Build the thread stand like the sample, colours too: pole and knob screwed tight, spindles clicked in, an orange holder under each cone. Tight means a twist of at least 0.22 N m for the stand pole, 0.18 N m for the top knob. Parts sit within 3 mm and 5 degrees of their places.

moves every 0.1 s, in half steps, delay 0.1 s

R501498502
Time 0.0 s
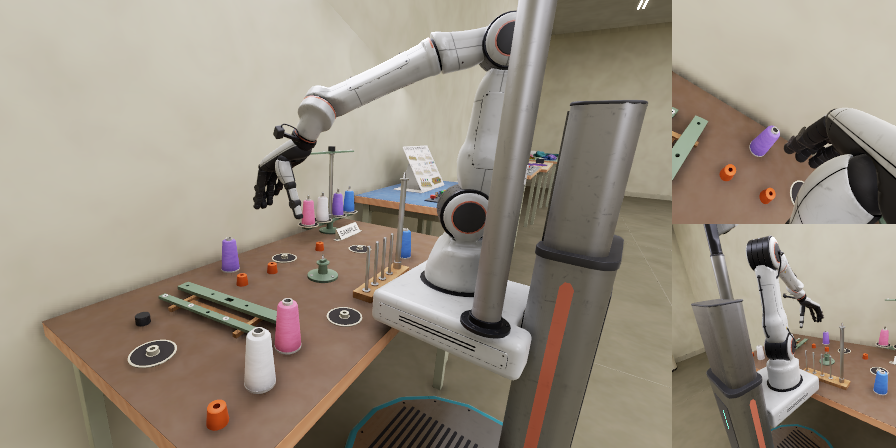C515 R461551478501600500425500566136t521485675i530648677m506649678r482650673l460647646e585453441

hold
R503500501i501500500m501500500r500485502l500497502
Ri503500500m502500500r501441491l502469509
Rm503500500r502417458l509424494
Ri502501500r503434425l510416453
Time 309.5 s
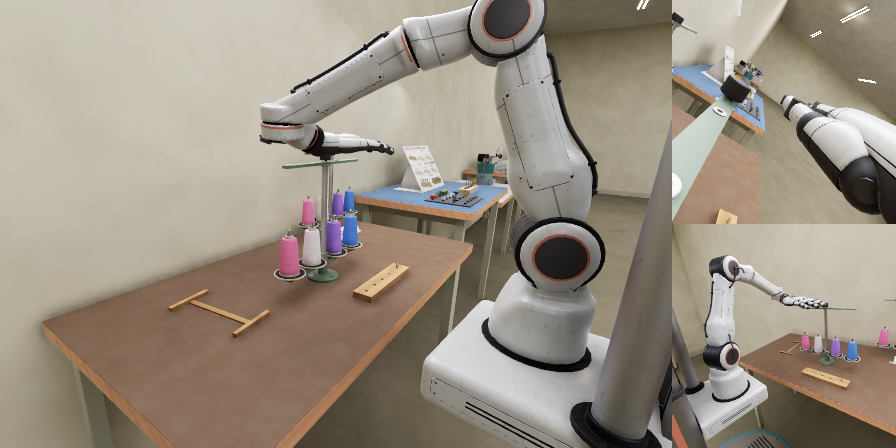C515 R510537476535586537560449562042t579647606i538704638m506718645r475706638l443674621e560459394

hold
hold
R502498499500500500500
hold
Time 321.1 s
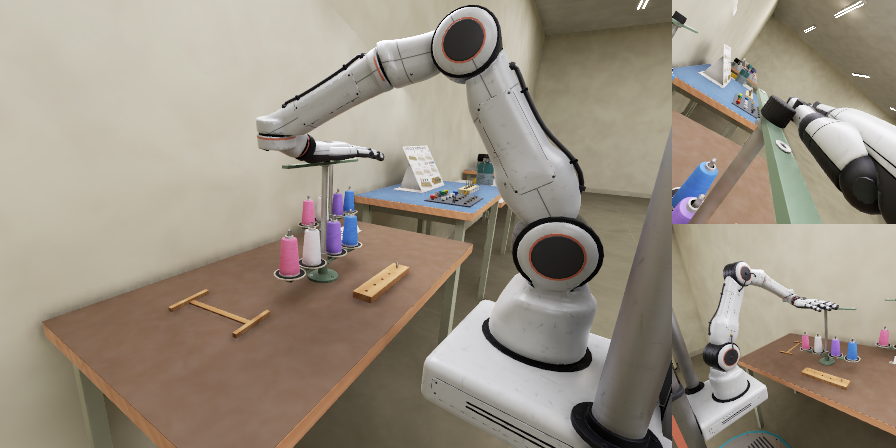C515 R505539492535587536563450559039t571650605i538704638m506718645r475706638l443674621e552464402

R471498469t516495499
R476500468
R498500470t515494499
R524498471t515494499
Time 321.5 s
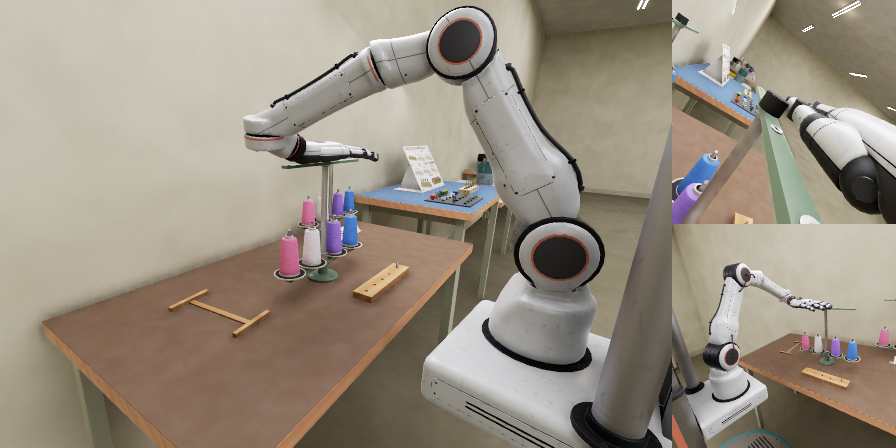C515 R500539484535586536563450559040t575649605i538704638m506718645r475706638l443674621e550464399

R545496464t513495500
R555498457t503499500
R542498469t493503501
Rt490504501
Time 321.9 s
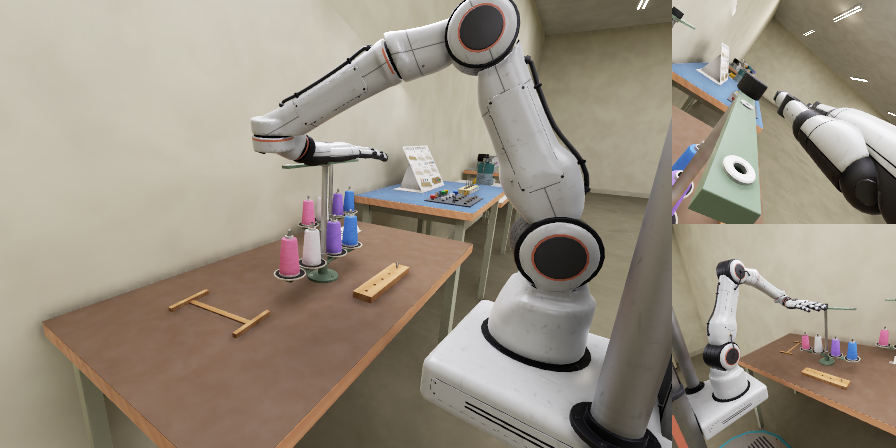C515 R510539477537586536561449560046t589644605i538704638m506718645r475706638l443674621e558459395

hold
Rt496501500
R503498501
R502498513
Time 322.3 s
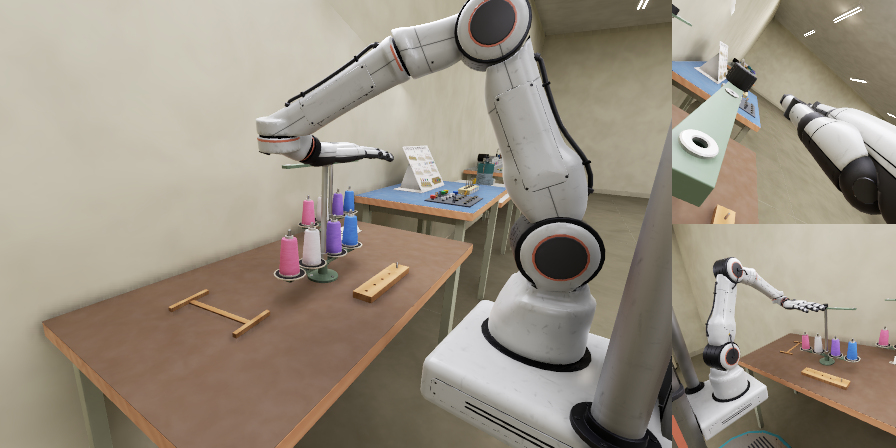C515 R510539476537586535561449561042t579647606i538704638m506718645r475706638l443674621e558460395

R500500529
R504500555498500501500
R511500575
R522498585
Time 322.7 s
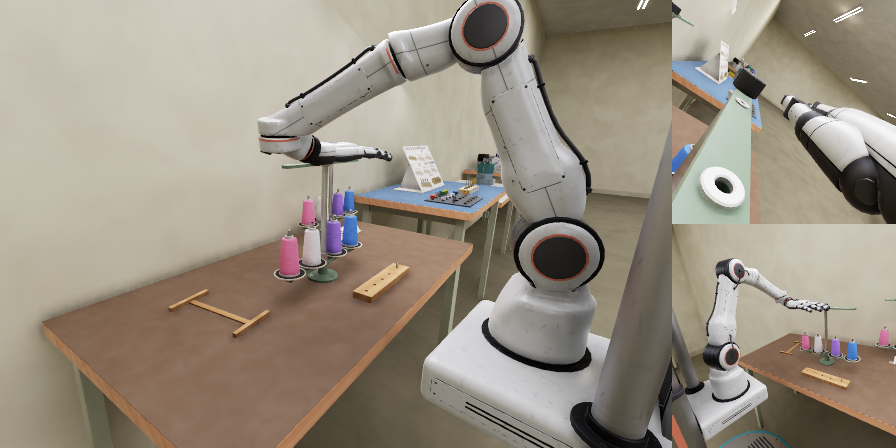C515 R511539485537586534561449561042t579647605i538704638m506718645r475706638l443674621e556461399

R528498580
R510498561
R482498537
R469498504
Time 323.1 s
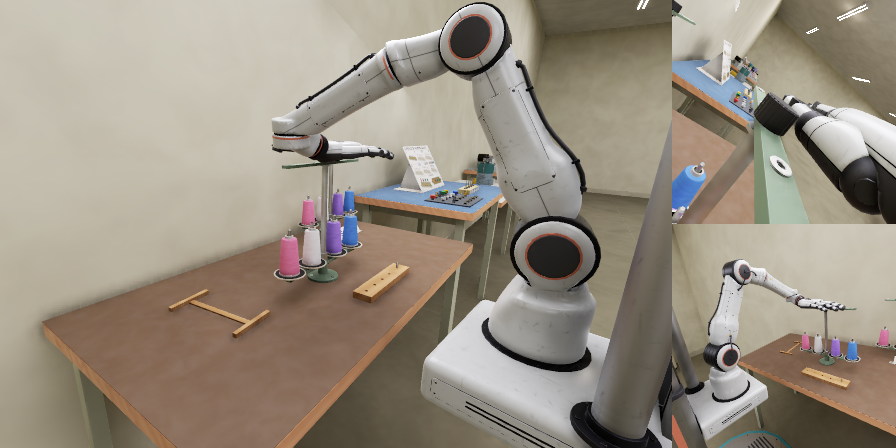C515 R514540499537587533561450561042t579647605i538704638m506718645r475706638l443674621e555463403

R468496486t503499500
R466494472t505499500
R466496465t508498500
R472500466t509497499
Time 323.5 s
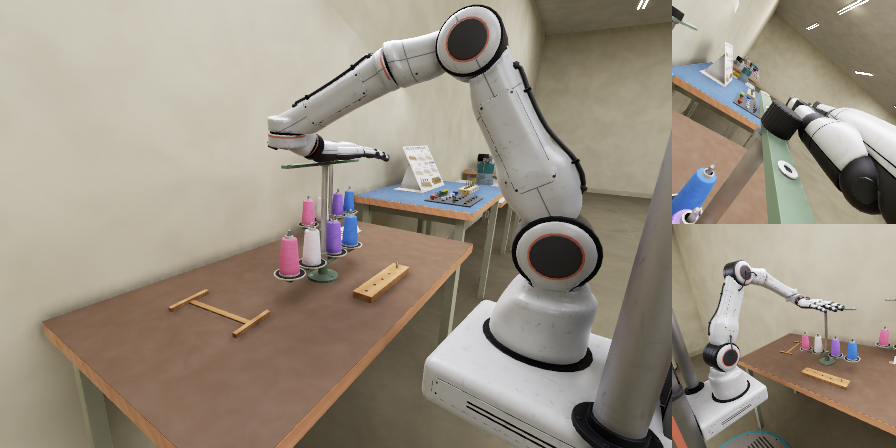C515 R508539496534587536563451561040t574649606i538704638m506718645r475706638l443674621e553464402

R475500467t507498499
R473498468t510497499
R472496466t512496499
R472498466t510496500
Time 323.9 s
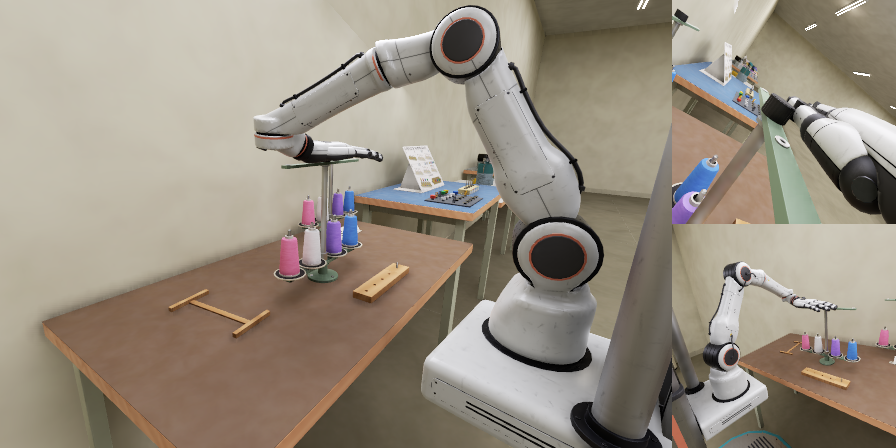C515 R504540490534587535564451560039t573650606i538704638m506718645r475706638l443674621e551464401

R476498465t510496500
R498498470t514495499
R527498472t515494499
R548496464t513495499
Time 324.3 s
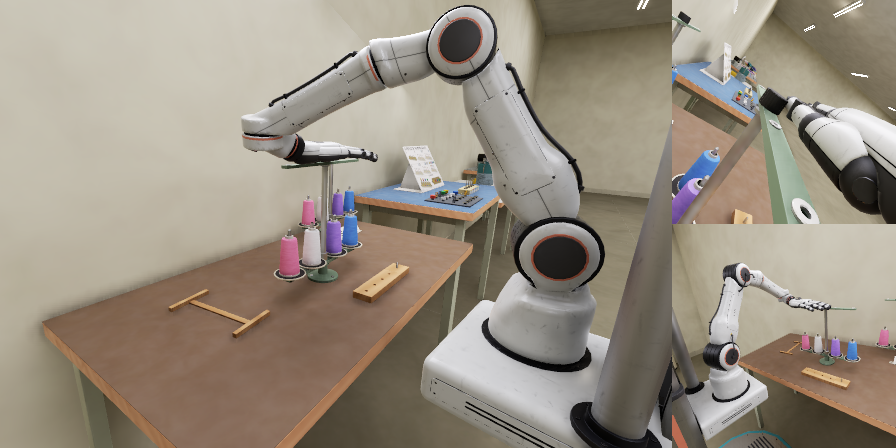C515 R501539483536587535563450560042t580647605i538704638m506718645r475706638l443674621e551463398

R558496458t502499500
R541496472t493503501
R518498490t491504501
hold
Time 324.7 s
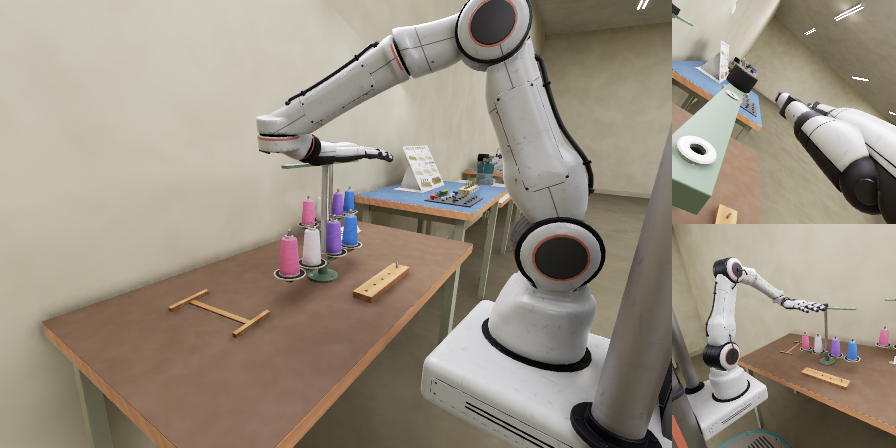C515 R511539476536586535561449561043t583646605i538704638m506718645r475706638l443674621e559459394

hold
Rt501500500
Rt512491505i499494507m500497503r500499502
Rt531459526i498482519m501487513r501472522l501492508
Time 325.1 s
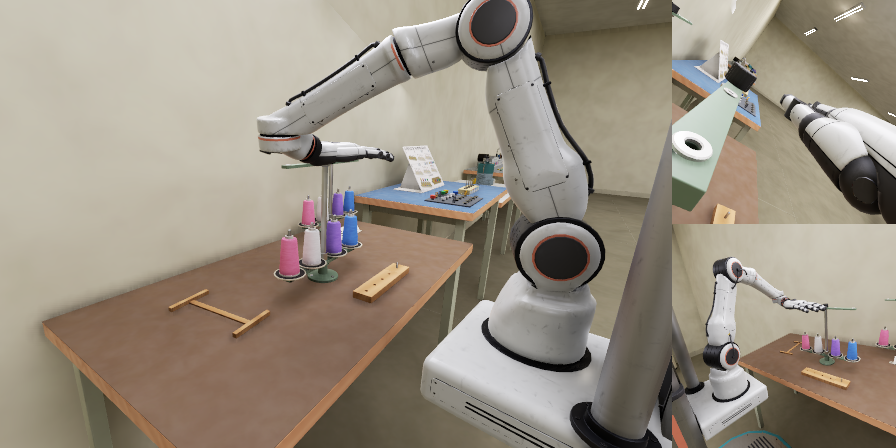C515 R511539476537586535561449561042t581647606i538703638m506718645r475706638l443674621e558459395

Rt521418551i497461531m502465525r505406531l507450527
Rt476386563i497462527m502445527r509365484l520398507
Rt418387545i498467518m502450517r509393435l523398458
Rt423422516i499482508r505454436l510443443
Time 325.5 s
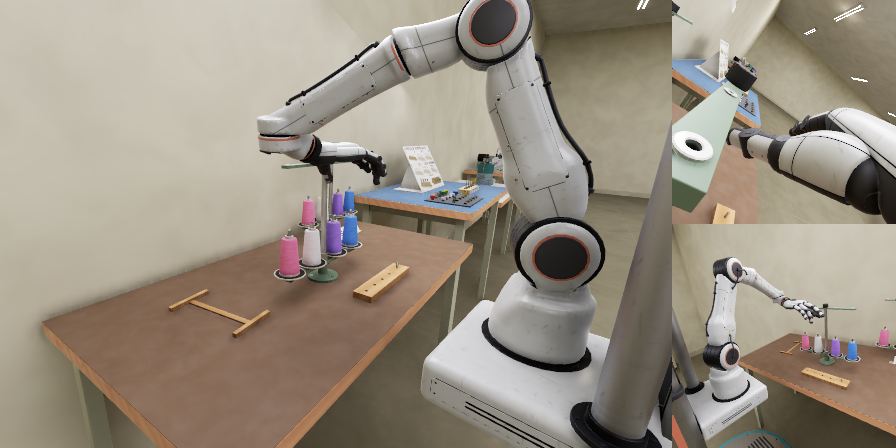C515 R511539476537586535561449561088t601563660i535667669m508679672r481602664l459613647e558459395

Rt460461499m500489501l510488460
Rt484485496m500497500r501498490l505499490
Rr500501493l502501494
R503490498500496500500t495509501i500492501m500495500l500501497
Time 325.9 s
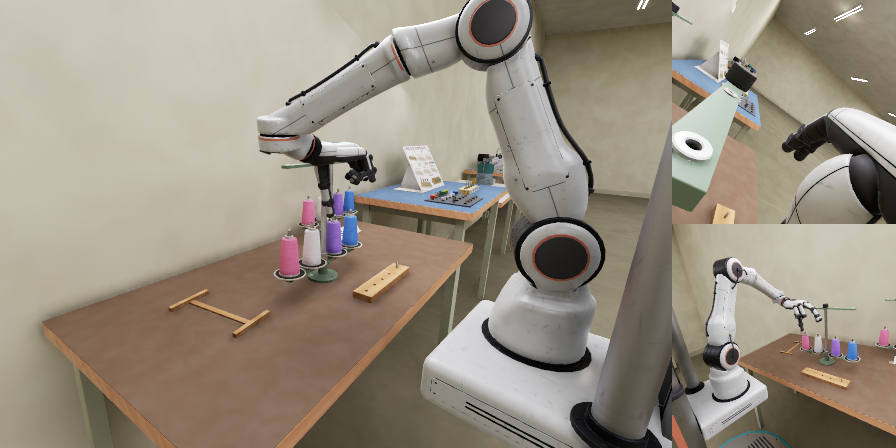C515 R511539476537586535561449561136t524485675i534649677m509649678r486555598l470554588e558459395

R504472499498490501500t499513501i500486501m500489500l500501497
R504452502496482505500t500512501i500486501m500488500
R506436505495474506500t500511500i500489500m500488500
R506426508492468506500t500512500i500489500m500488500
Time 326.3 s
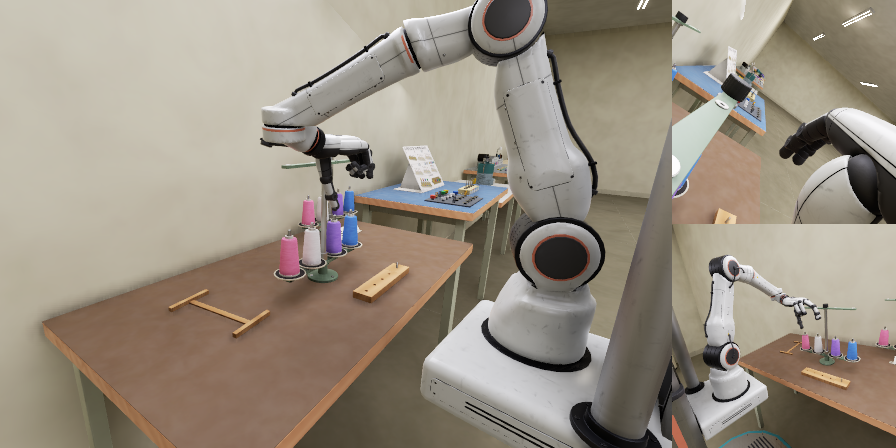C515 R510534477533587536557451566118t522497677i534634678m509639678r486557594l470555585e564457392

R504428512492468506500t500511500i500490500m500488500
R501430516493468507500t500512500i500489500m500488500
R499436520492468506500t500511500i500489500m500488500
R498444521492468506500t500510500i500489500m500488500
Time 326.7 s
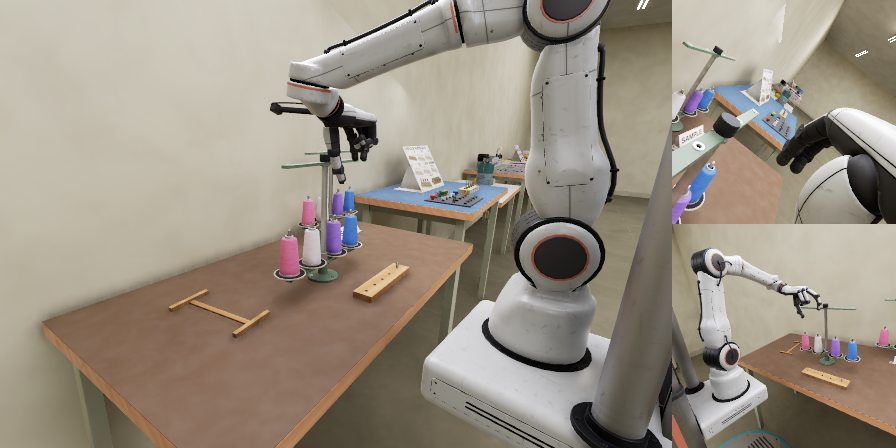C515 R510519479521591537541458581089t522511677i534620678m509623678r486557594l470555585e581453386

R494452523491468504500t500509500i500488500m500488500
R491456523491466504500t500509500i500488500m500488500
R488460525491468504500t500509500i500494500m500489500
R487466526491468504500t500508500i500496500m500495500
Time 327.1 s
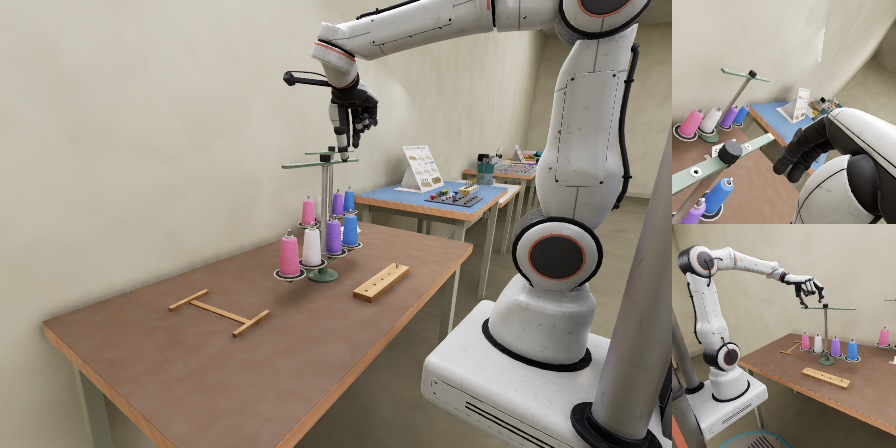C515 R507507485509594532517467593057t522526677i534603678m509605678r486557594l470555585e591453381

R485474527491468504500t500503500m500497500
R483478529489468502500t500499500m500499500
R482484530489468502500t500503499i500497499m500497499r500500498l500500499
R480490528488468501500t500502500i500499500m501500500r500500499l501500500
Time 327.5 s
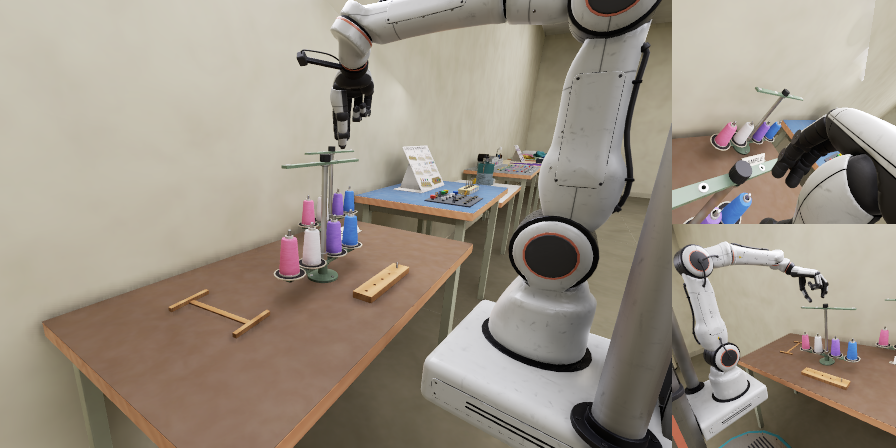C515 R503502489502597525497475597049t522530677i534601678m509600678r486557594l470555585e592453380

R480494528488468501500t500504500i500498500m500499500l501500500
R480500531490468500500t500501500i500501500m500501500l500500501
R480508531490468500500
R479512529489470498500m500501500
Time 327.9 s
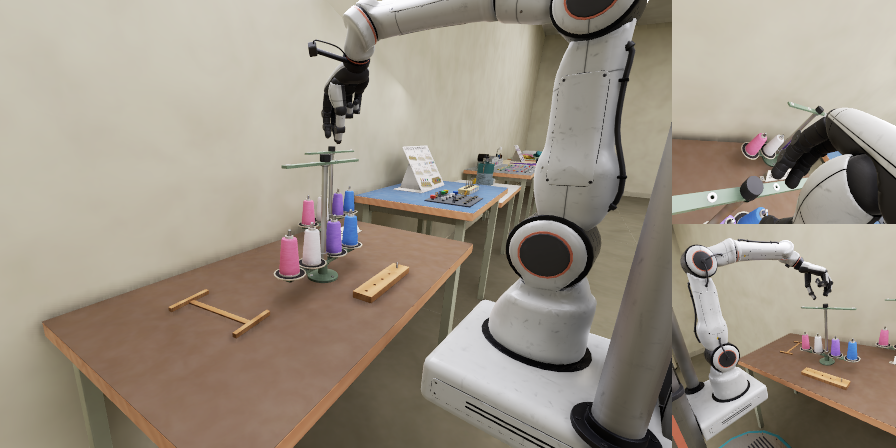C515 R499501495498599516473484595044t522533677i534599678m509599678r486557593l470556584e588453383

R479518529488468496500
R481524525488468496500
R484530523488470496500
R488528518491474497500
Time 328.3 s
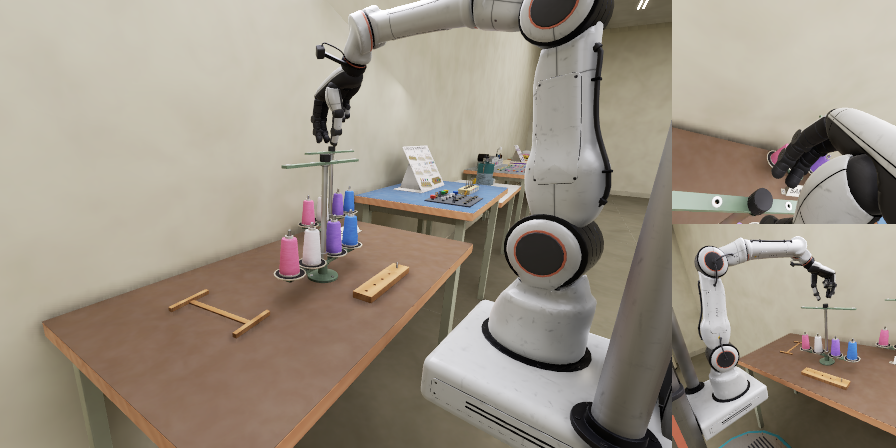C515 R493505501499600506448495585045t522533676i534600678m509600678r486557593l470556585e580454394

R494524512491482497500
R498514504493488497500
hold
R503500498
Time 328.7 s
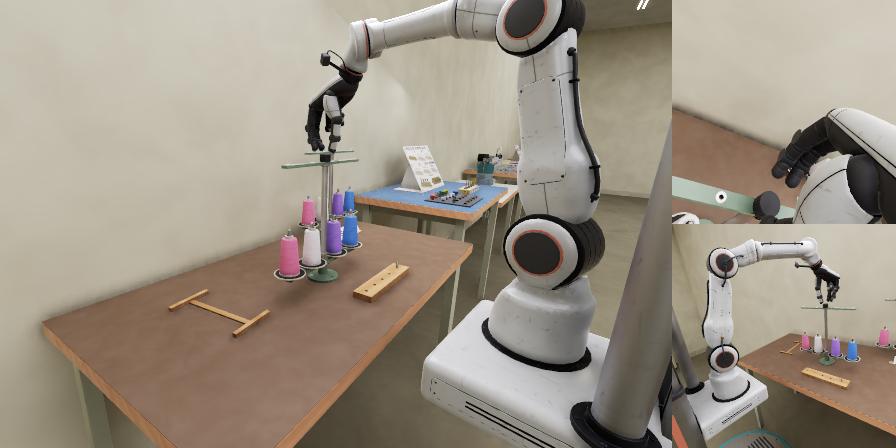C515 R492510503502600500437501578045t522533676i534600678m509600678r486557593l470556585e578455398

hold
hold
R502518499
R503536498499500503500
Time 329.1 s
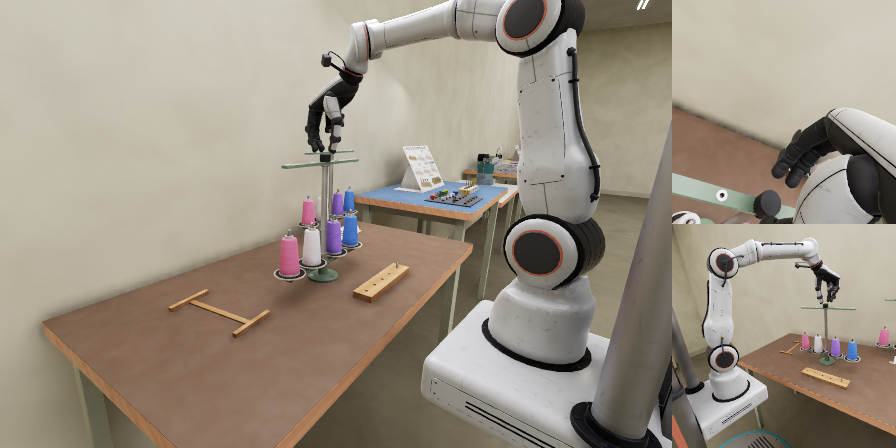C515 R492510503501600500437501578045t522533676i534600678m509600678r486557593l470556585e578455398

R503528498
R503506498
hold
hold
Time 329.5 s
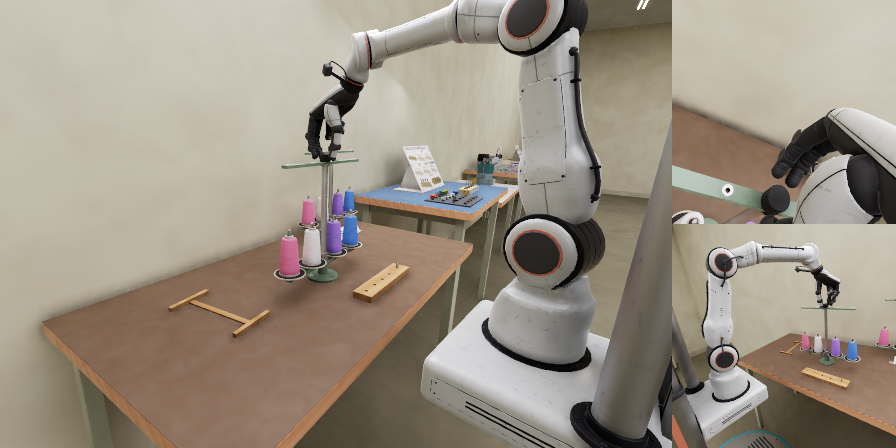C515 R492515503500600500437500578045t522533676i534600678m509600678r486557593l470556585e579455398

R501498497t500502500i500498500m500498500
Rt500504500i500496500m500495500
R501498497500502500500i500496500
Rt500504500i500496500m500495500
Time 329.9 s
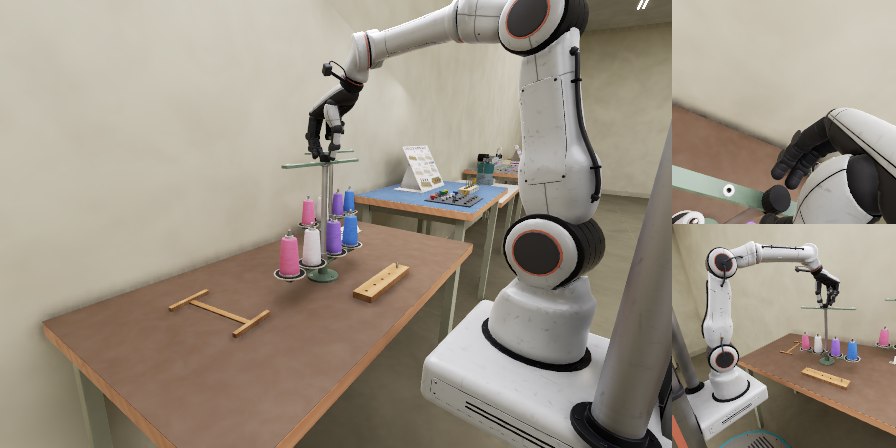C515 R492515503500600500437501578038t522537676i534597678m509596678r486557593l470556585e579455397

R502500499t499503500i500496500m500495500
Rt499503500i500496500m500495500
Rt500503500i500495500m500495500
Rt500504500i500495500m500495500
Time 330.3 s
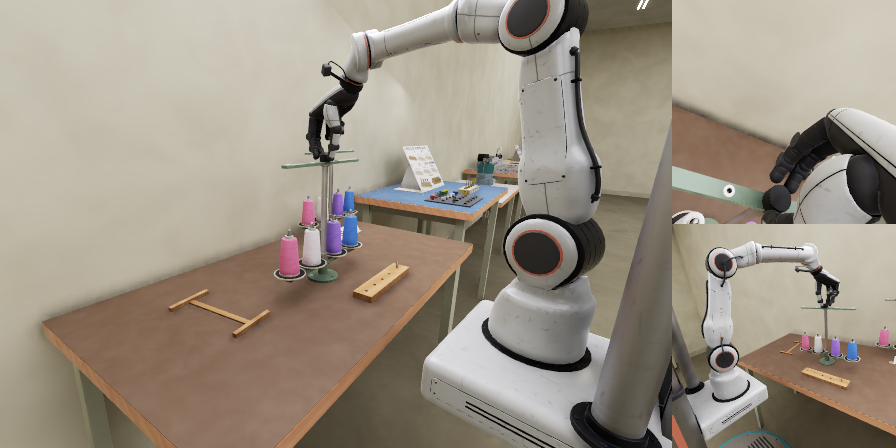C515 R492515503500600499438501578029t521540676i534591678m509590678r486557593l470556585e579455397

Rt500504500i500495500m500495500
Rt500499500i500495500m500500499
Ri500495500m500501500
R502498499t501515496i499494498m500492497r500501499l500500498
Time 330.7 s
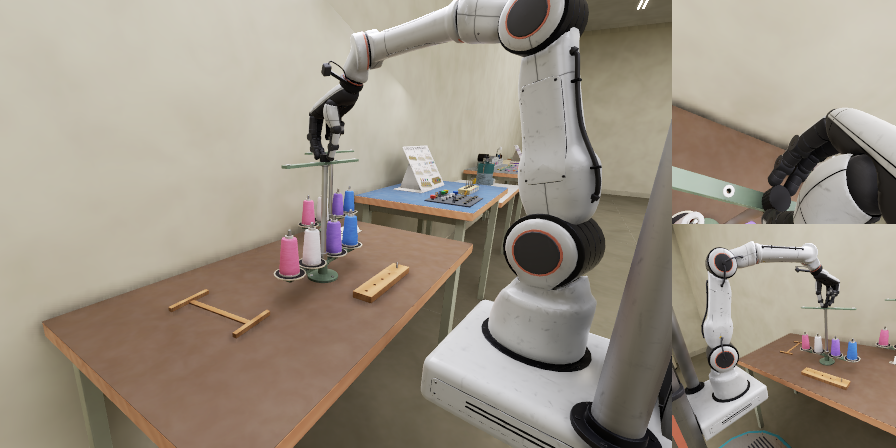C515 R492515503500600500438501578026t521540677i534587679m509589678r486557593l470556585e579455398

Rt502528492i498490496m499486495r500500496l501500496
Rt502525493m499488496r500500496l501501496
Rt503528491i498488496m499488495r500500496l501501496
Rm500487495r500500496l501501496
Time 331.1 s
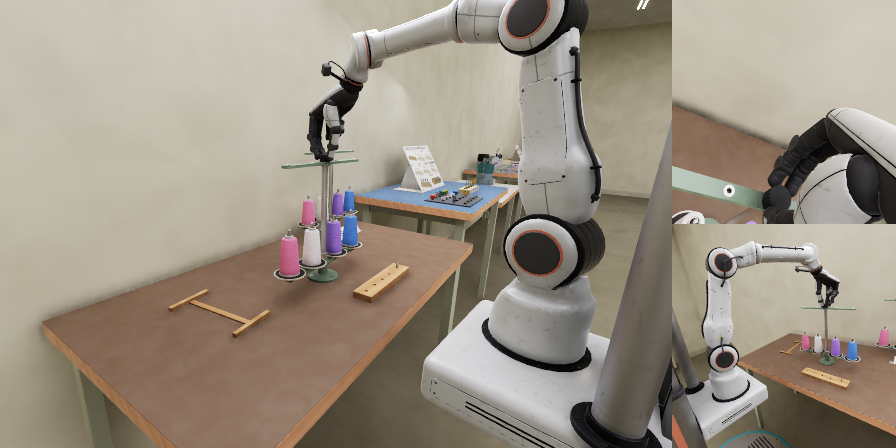C515 R492515503500600499438501578022t521543676i534586678m508587678r486557589l470556580e579455398

Rr499500496
Rr499501496l500501497
Rt502527491r500501496l500501497
R500498500500508500500
